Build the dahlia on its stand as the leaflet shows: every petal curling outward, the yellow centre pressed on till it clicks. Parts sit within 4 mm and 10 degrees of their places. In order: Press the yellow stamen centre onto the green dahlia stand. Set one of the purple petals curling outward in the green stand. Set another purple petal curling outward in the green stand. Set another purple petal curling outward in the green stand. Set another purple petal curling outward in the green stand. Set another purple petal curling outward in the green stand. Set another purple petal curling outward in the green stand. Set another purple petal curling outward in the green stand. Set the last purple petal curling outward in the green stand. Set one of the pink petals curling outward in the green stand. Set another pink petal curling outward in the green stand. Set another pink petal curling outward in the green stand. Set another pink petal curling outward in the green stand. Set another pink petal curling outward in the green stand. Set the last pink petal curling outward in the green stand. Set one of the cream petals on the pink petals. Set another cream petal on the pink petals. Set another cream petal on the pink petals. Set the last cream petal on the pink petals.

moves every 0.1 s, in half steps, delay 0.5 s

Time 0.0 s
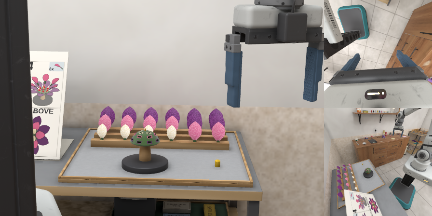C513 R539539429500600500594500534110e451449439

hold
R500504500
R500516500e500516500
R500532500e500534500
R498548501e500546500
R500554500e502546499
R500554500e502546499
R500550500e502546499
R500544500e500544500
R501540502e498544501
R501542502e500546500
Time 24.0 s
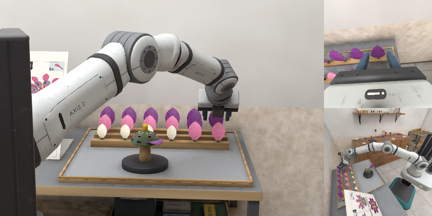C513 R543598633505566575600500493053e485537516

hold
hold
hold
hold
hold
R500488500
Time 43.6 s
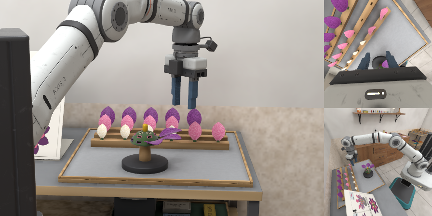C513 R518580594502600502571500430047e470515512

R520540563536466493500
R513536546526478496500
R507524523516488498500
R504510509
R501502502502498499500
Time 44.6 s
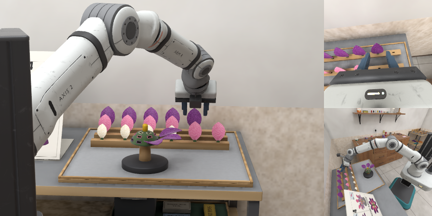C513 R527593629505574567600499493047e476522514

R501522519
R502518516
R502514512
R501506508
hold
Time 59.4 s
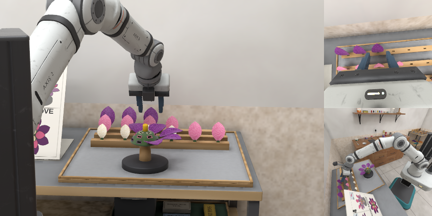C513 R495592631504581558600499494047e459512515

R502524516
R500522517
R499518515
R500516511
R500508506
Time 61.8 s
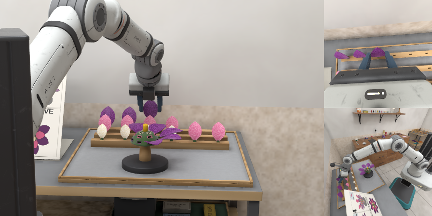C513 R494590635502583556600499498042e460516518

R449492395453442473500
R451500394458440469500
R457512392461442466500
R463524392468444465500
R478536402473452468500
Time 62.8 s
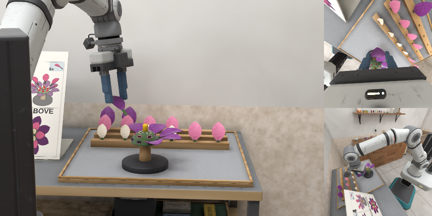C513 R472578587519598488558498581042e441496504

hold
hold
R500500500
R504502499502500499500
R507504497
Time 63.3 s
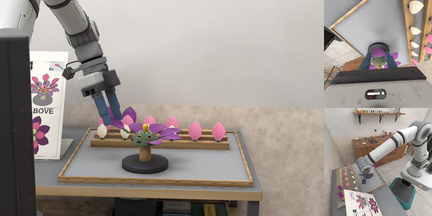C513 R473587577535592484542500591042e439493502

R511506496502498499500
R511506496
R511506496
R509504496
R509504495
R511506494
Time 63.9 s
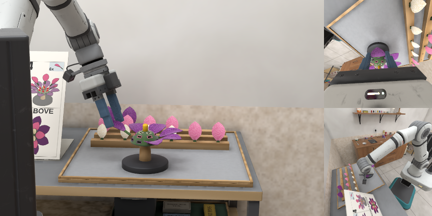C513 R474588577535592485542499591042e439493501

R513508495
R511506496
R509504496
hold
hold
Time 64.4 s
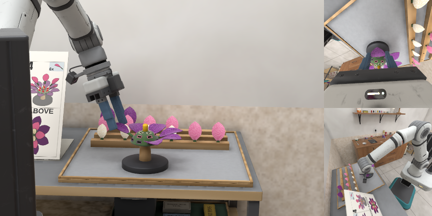C513 R476589575535592486541498591042e440493501

R502500499500500500510
R502500499500500500505
hold
hold
hold
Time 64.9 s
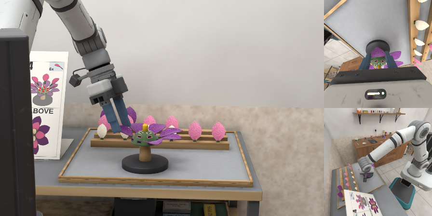C513 R478590575535593486541498591042e441493501

hold
hold
R496490501
R491474505500502500500
R486456520505510507500
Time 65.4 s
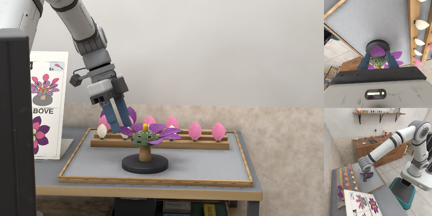C513 R478590574535593486541498591047e441493501

R486448542509524518500
R492454569518540530500
R497470593525552538500
R501488604535560540500
R504500607540564538500
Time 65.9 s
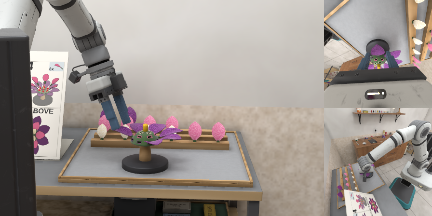C513 R477586576534593486543498590047e440493500

R506510605545564534500
R507516604548566531500
R507524602552564525500
R509530602554564518500
R508536593549556511500
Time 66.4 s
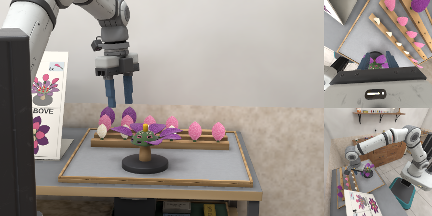C513 R476579598502600501578498562047e449501509

R507540581543548507500
R506540560531536503500
R502536540522524500500
R501524521513512499500
R501512508
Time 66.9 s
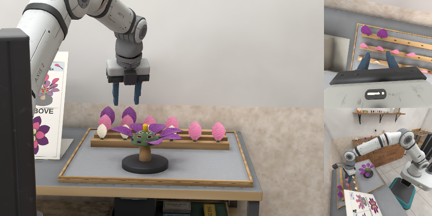C513 R478585621494591541599499517047e453505511

R501502502502502499500
hold
hold
R500508504500500500506
R500516511
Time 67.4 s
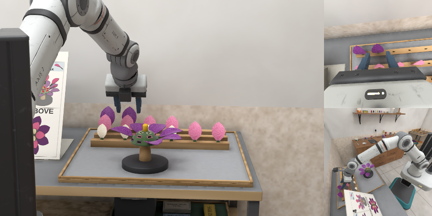C513 R479593632504581559600500494047e451509515

R500522517
R500522517
R501520515
R501514513
R500508506
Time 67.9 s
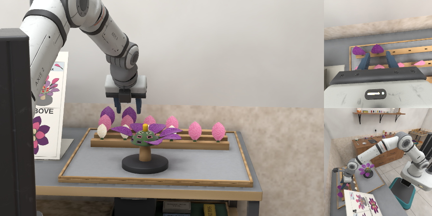C513 R479594633504581559600499493048e452510516

hold
hold
R500498500
hold
R500498500500500500486
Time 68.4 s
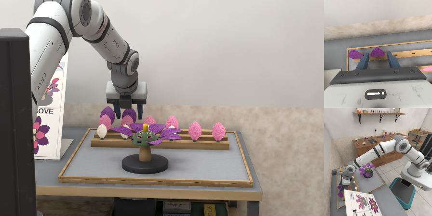C513 R479599637504581559600499493053e452514519

hold
hold
hold
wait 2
R500490500
R500474500
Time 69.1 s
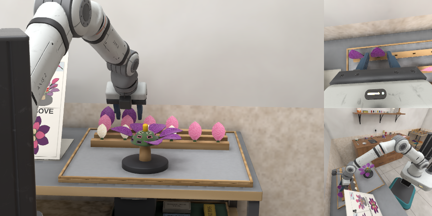C513 R479599637504581559600499493048e452514519

R499450496497492499500
R498430488489478500500
R494418468480464499500
R489418444473450497500
R483428421469440492500
R480444407466432489500
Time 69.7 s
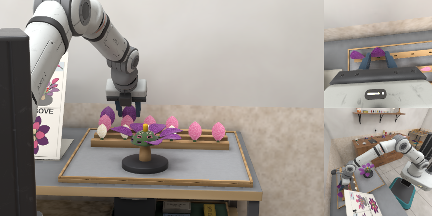C513 R479595637504581559600499494042e452513519

R479460399466428485500
R480474396467428480500
R482484396469426475500
R482492396472426470500
R483498393475426467500
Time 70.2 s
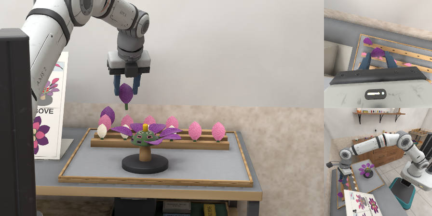C513 R476576622487592537593498538042e453507513

R485504392478426465500
R485510392484426463500
R489518393488428464500
R492524394495432464500
R497534396498436467500
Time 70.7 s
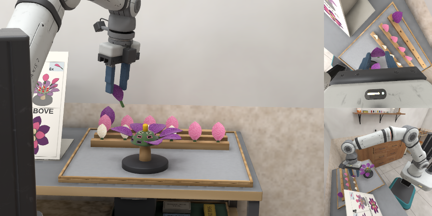C513 R471571597495600506553498585042e448497505

R504544409501442470500
R512550429503454475500
R518550457504466481500
R519542482502478489500
R515528494502488493500
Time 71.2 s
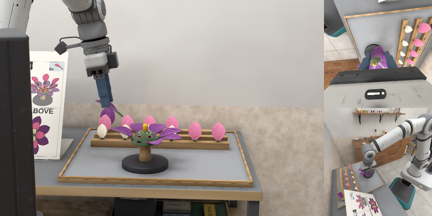C513 R469576571524597503494498600042e437483484

R508512499501494497500
R502502499500498500500
hold
hold
hold
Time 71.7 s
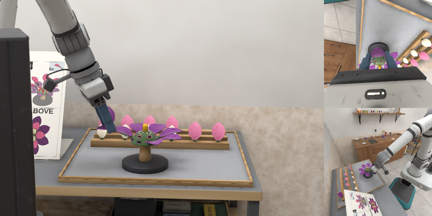C513 R472586561536593513467499594042e436479476

R503502503
R508504503
R510506505501500502500
R510504505
R510504505
R510504505
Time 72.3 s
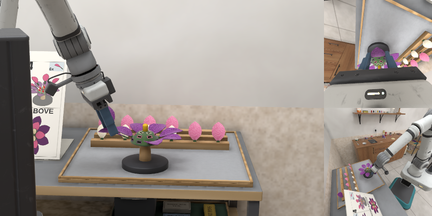C513 R472587561536592514465499594042e436479477

R510504503
R510506505
R510508505
R510506503
R508504503
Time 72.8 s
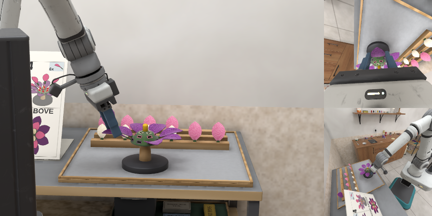C513 R474588562535593514465499594042e437480478

R505502502
hold
hold
R500500500500500500500
hold
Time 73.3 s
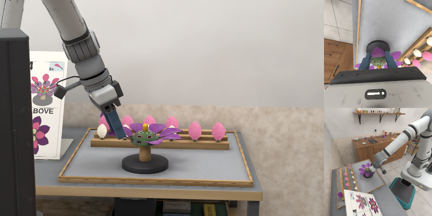C513 R477590562535593514466499594042e438481480

hold
hold
R500500500500500500505
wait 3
R498496501
R495482498
R489470506499506503500
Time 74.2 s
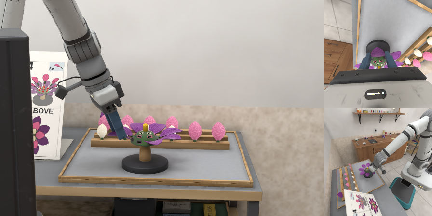C513 R477590562535593514466499594042e438481480

R484466530497522510500
R480476559496542517500
R478488583497560525500
R480496593499570530500
R480500595503578535500
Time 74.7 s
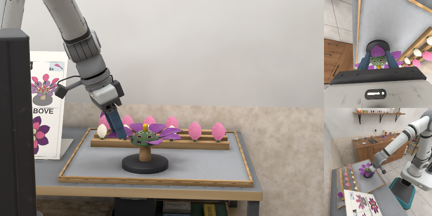C513 R477588562535593514466499594047e438480479

R482504593507580536500
R480504589513582536500
R484506587518582532500
R486506587524584529500
R484508587527584526500
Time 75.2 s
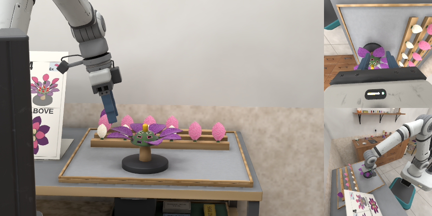C513 R472583577522597501504498600047e440488493

R484508587530584523500
R485512589532582518500
R484514592535580512500
R483516590534576506500
R485518585531566503500
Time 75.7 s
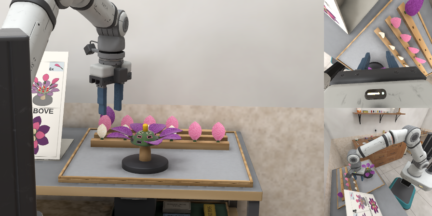C513 R468585602493599510574498568047e448501509

R487518573525552499500
R493520554518538497500
R495516536514524497500
R498510518
hold
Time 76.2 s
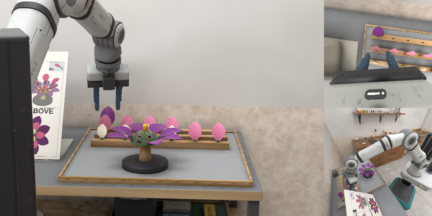C513 R464589624499592540600499505047e444506514

R500498500500500500500
hold
R500500500500500500506
R501506502
R502514506
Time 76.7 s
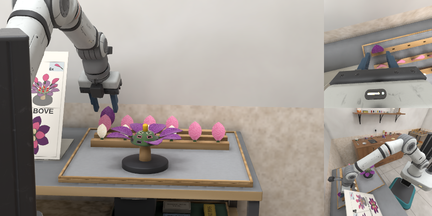C513 R462593634511586549598498480047e442510518

R504522511
R503524514
R503522514
R502516510
R503510507
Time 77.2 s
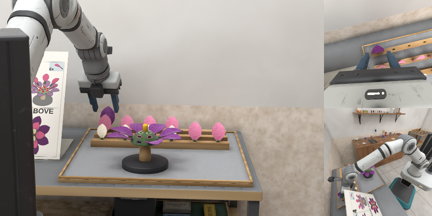C513 R462593635511586549598498480053e442510519

R501502504
hold
hold
R500500500500500500486
hold
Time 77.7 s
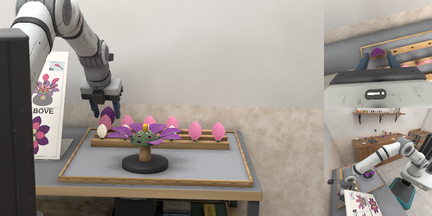C513 R463599637511586549598498480053e442514522

hold
hold
R499494498
R499478498
R500454496
R503430486
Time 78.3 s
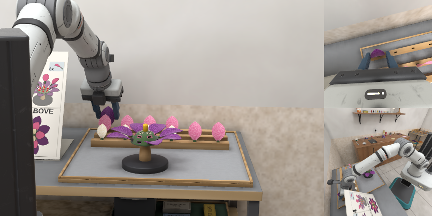C513 R463599638511586549598498480042e442515522

R506416466498506501500
R510418436494518500500
R513428416490538502500
R515448409482560505500
R513464411478578509500
